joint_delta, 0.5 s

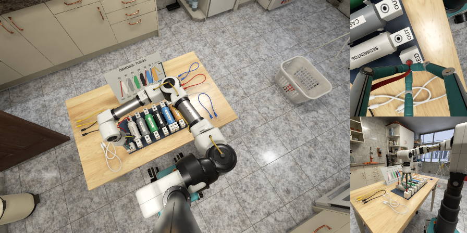R joints 84 2 -99 94 -98 82 146, 359 160 107, 0 0 -100, -60 80 0, 3, tips 0 -6 199, 7 6 200, -7 5 201. Torso joints 381. Base. Camera 44 -29 1121, 32 -16 -93, -44 -90 0

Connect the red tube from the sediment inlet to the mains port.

R504501502504502504503525t500521492i472482487m528484487 B500500500
